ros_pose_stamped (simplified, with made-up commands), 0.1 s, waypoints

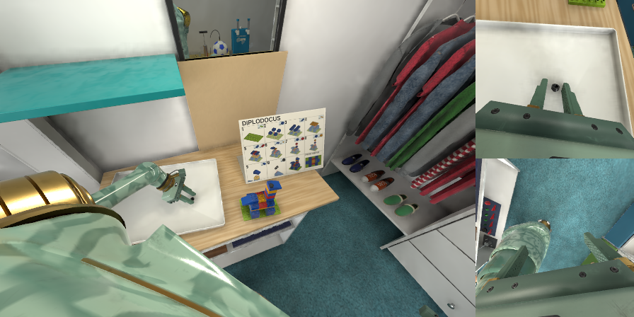R 246 -329 -4, 0 0 -100, 0 -100 0, 110. L 305 393 20, 28 -48 -83, -87 -49 -1, 29. Base. Head 31 47. Camera 111 41 645, 58 35 -73, 51 -86 0
right_pose: {position: {x: 0.2463, y: -0.3290, z: -0.0044}, orientation: {x: -1.000, y: 0.000, z: 0.000, w: 0.000}}
right_gripper: {position: 0.1100}
left_pose: {position: {x: 0.3052, y: 0.3932, z: 0.0199}, orientation: {x: 0.825, y: -0.486, z: 0.253, w: 0.141}}
left_gripper: {position: 0.0289}
base: {forward: 0.0000, left: 0.0000, turn_left: 0.000}
head: {pan: 0.540, tilt: 0.821}

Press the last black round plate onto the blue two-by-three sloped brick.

right_pose: {position: {x: 0.2464, y: -0.3291, z: -0.0043}, orientation: {x: -1.000, y: 0.000, z: 0.000, w: 0.000}}
left_pose: {position: {x: 0.3052, y: 0.3914, z: 0.0179}, orientation: {x: 0.821, y: -0.494, z: 0.249, w: 0.143}}
base: {forward: 0.0001, left: -0.0001, turn_left: 0.000}
head: {pan: 0.538, tilt: 0.821}
